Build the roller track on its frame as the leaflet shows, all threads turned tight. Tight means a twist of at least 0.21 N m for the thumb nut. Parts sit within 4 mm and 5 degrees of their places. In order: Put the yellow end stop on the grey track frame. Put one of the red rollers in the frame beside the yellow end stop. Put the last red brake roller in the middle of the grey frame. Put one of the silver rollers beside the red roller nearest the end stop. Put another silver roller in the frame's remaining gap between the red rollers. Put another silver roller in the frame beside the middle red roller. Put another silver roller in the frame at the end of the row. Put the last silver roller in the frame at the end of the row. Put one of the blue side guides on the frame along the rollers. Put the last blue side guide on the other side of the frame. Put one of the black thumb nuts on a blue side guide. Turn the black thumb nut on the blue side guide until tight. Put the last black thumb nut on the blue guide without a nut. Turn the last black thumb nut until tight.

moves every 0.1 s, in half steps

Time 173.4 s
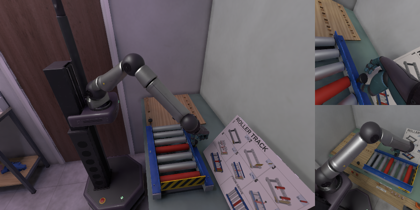C533 R544656400501600500565499576035t515521625i524570625m506571626r490540566l478539559e467552412

R488508503501376504500i500495500m500494500
R490506503501420504500i500497500m500494500
R492504500501478504500t501515496i499491497m500494497r500500499
R494500500501542502500t503531490i497483494m499488494r500500497l501500498e488466508
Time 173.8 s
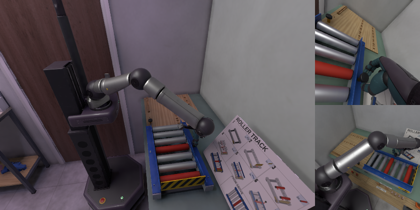C533 R543656400500600500519500598026t515524624i524565626m506563625r490540566l478539559e473565409

R494500500501590502500t505541482i496477491m499484491
R496498501500620500500t506538483r500500497l501501497
R496498501500634500500t507538484i496476491m499484493r500500497
R494498502500638500500t507536486i497477492m499485494l500500498e461408553
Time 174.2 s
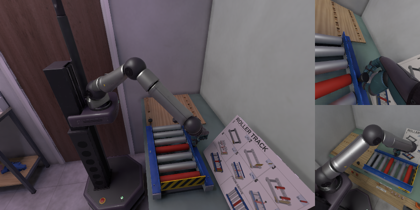C533 R543657400500600501569499573022t513526624i524565626m505562624r490540562l479540556e467552412

R494498502500640500500t507533487i497480493m500487494r500500497l500500498
R494498502499640502500t506529490i497483494m501491496l500500498
R492498502499634502500t507524492i496486495m501494497r500501497l500501498
R493500504498616501500t507520494i498487496m501495498l500501498
